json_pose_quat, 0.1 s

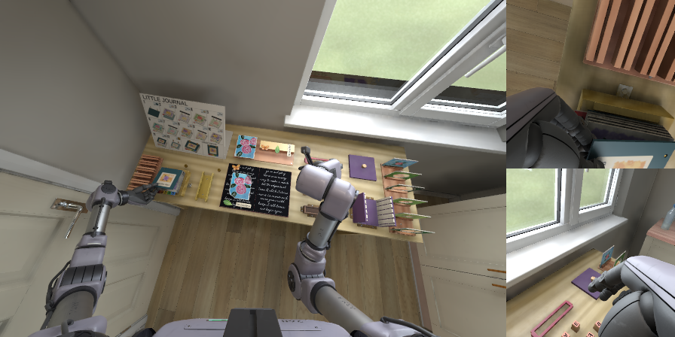R 455 -232 1152, 42 8 -90, 18 -98 0, 96, tips 15 -12 123, 26 105 124, 5 106 125, -16 106 122, -40 102 103. L 445 490 902, 65 -71 -28, 25 -15 96, 0, tips 15 -40 124, 21 -53 125, 5 -52 125, -12 -43 56, -28 -40 51. Base. Camera 216 0 1722, 37 0 -93, 1 -100 0
{"right": {"position": [0.455, -0.232, 1.152], "rotation": [0.021, -0.972, -0.089, -0.219], "gripper": 0.096, "thumb": [0.015, -0.012, 0.123], "index": [0.026, 0.105, 0.124], "middle": [0.005, 0.106, 0.125], "ring": [-0.016, 0.106, 0.122], "little": [-0.040, 0.102, 0.103]}, "left": {"position": [0.445, 0.490, 0.902], "rotation": [0.567, 0.734, 0.321, 0.191], "gripper": 0.000, "thumb": [0.015, -0.040, 0.124], "index": [0.021, -0.053, 0.125], "middle": [0.005, -0.052, 0.125], "ring": [-0.012, -0.043, 0.056], "little": [-0.028, -0.040, 0.051]}, "base": [0.000, 0.000, 0.000]}

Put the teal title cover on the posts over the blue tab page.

{"left": {"position": [0.446, 0.490, 0.900], "rotation": [0.568, 0.736, 0.317, 0.188], "thumb": [0.018, -0.059, 0.116], "index": [0.020, -0.043, 0.121], "middle": [0.005, -0.044, 0.120], "little": [-0.027, -0.040, 0.051]}}
